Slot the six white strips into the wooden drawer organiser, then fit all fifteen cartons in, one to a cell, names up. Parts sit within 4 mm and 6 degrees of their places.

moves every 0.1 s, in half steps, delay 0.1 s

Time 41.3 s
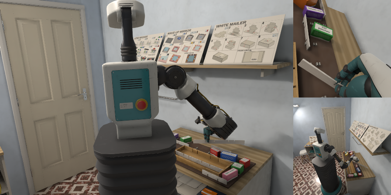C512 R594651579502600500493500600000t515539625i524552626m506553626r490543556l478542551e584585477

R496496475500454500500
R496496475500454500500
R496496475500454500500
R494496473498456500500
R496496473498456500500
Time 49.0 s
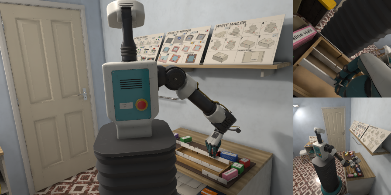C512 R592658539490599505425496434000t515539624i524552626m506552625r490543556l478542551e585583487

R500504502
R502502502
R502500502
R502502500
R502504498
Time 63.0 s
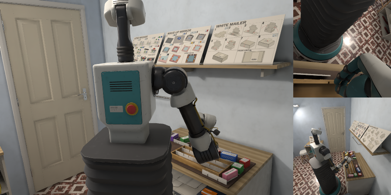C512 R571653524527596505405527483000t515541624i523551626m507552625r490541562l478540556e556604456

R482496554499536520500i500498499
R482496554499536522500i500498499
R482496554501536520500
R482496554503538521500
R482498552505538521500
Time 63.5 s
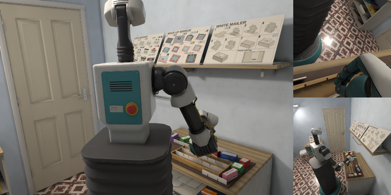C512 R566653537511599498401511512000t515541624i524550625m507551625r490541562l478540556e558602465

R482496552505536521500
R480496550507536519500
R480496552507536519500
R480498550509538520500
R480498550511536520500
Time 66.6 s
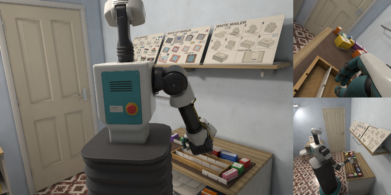C512 R555657567480595523437469571005t515537624i524557625m506558625r490540566l479539559e554603468

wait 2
R502494486495492495500
R508492473491482491500
R514492462486472486500
R515494456484466483500
R515494452485464481500
R516496450487464480500
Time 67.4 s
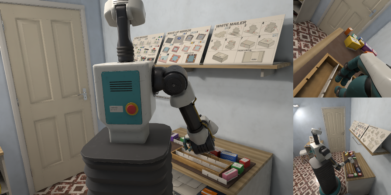C512 R558656559486598511423482561005t515537624i524557625m506558625r490540566l479539559e556601469

R516496448487464478500
R514496448487464478500
R514496448487462478500
R514498448489462478500
R514498448491464476500
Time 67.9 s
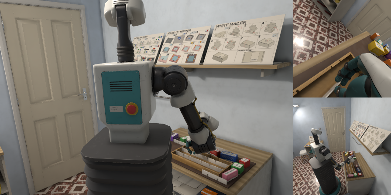C512 R563656545503600499406503533005t515537624i524557625m506558625r490540566l479539559e556602468

R514498446493464477500
R514496448496464475500
R514498446496464475500
R514498448498464475500
R514498446498462475500
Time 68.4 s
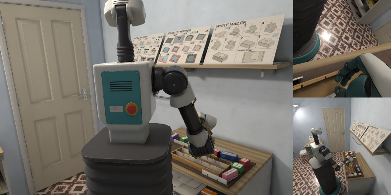C512 R567656534521598499403521507005t515537624i524557625m506558625r490540566l479539559e553604462

R514498446500462476500
R515498444502464476500
R515500444504464476500
R517498444506464475500
R517500444506464475500
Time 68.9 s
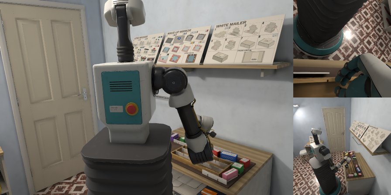C512 R572656521539592510411540479005t515537624i524557625m506558625r490540566l479539559e549607450

R517498444508464475500
R515500444510464477500
R517500444509464479500
R516504446511464479500
R518508450511466481500
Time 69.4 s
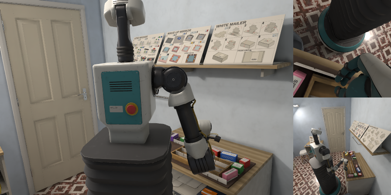C512 R576656508549582529429557459005t515537624i524557625m506558625r490540566l479539559e547605432

R513516457511472483500
R509520467508480487500
R505514483505488493500
hold
hold
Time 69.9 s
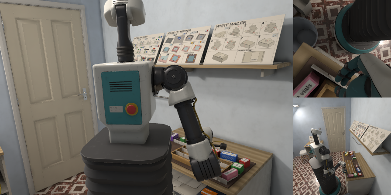C512 R579659501551574544444567451005t515537624i524557625m506558625r490540566l479539559e546602420

hold
hold
hold
R497498504
hold
R497500504
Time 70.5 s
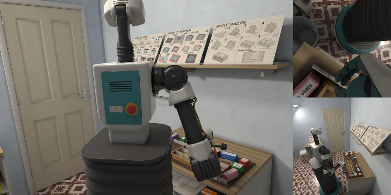C512 R579659501551574544444567451005t515537624i524557625m506558625r490540566l479539559e546602420

hold
hold
hold
R499514504
R499528506
R499526506
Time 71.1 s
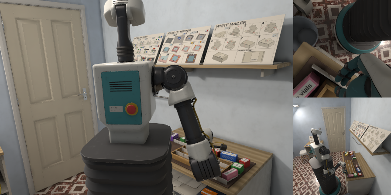C512 R579663502551574544444567451005t515537624i524557625m506558625r490540566l479539559e545603421

hold
hold
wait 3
R500500502
R500504502
R500508502
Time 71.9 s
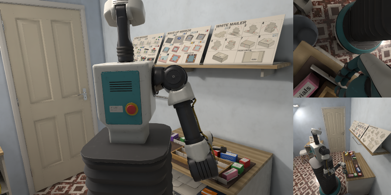C512 R579664502551574544444567451005t515537624i524557625m506558625r490540566l479539559e544603422

R498510502
R496508499
R494504499
R492500497
R491500495
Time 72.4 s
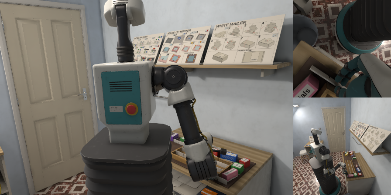C512 R579666502551574544444567451006t515536624i524557625m506558625r490540566l479539559e543604422

R491498495
R494492499t500500501
R498490502498502502500
R501492504
R503496505495500503500
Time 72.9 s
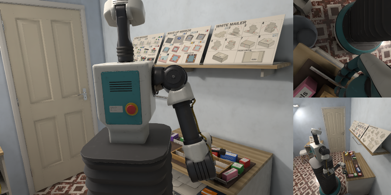C512 R578665501551575543443567451006t515536625i524557625m506558625r490540566l479539559e543603421

R505500507495500505500
R505502507493500509500
R503504507490500511500
R501506504490500513500
R501508504490500513500
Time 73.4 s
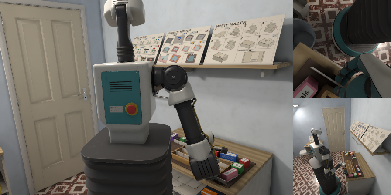C512 R579666501546580539440560448006t515536625i524557625m506558625r490540566l479539559e547603425

R500506502491500509500
hold
R498498502498500502500
hold
hold
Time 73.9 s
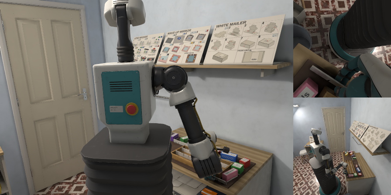C512 R579668501541584535436554445006t515536625i524557625m506558625r490540566l479539559e549603428

hold
Rt500506499i500496500m500495500
Rt500507499
Ri500495500m500494500
Rt500502499i500499499m500498499
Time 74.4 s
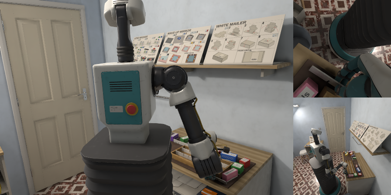C512 R579668502541584535436554445000t515539625i524555626m507555626r490540566l479539559e549603428

Rt501504498i499499499r500500499l500500499
Rr500500497l500500498
hold
Rt500504499l500501498
Rr500501498
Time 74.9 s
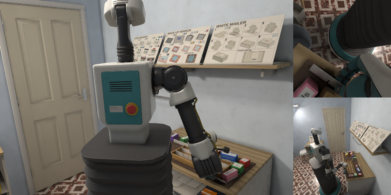C512 R579668502541584535436554445000t515540624i523555625m507555626r490540563l479539557e549603428

hold
R498486502
R498460502
R499438504498504502500
R500430510495512505500
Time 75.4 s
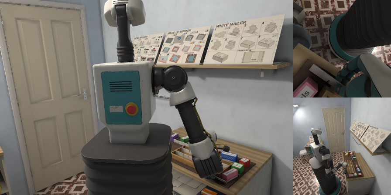C512 R579664502541584535436554445000t515540624i523555625m507555626r490541562l478540556e552602426

R503440519492522511500
R504460525490530515500
R506478527489534517500
R506492529489536519500
R508494529491536519500
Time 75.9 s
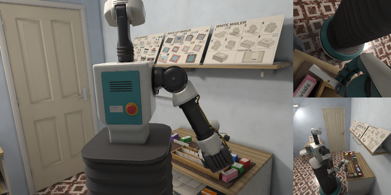C512 R580654505539590521421544457000t515540624i523555625m507555626r490541562l478540556e563599434

R508496528491538519500
R506496527493538519500
R506496527495536519500
R506496527497536520500
R508496526497536520500
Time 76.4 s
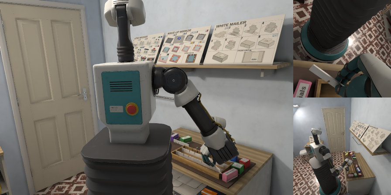C512 R582654511528596506406528481000t515540624i523555625m507555626r490541562l478540556e571596442

R508496526499536522500
R509496524501536522500
R509496524501536520500
R509498524501536520500
R509496524503538521500
